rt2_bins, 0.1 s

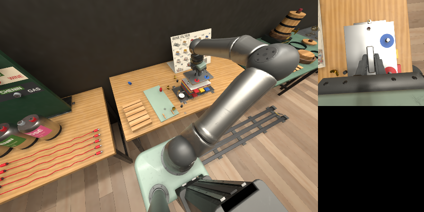R 445 -395 175, 0 -41 -91, -100 1 0, 16. Base. Camera -3 120 676, 51 -23 -83, -41 -91 0

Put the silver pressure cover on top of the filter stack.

0 128 128 128 128 128 128 255 128 128 128
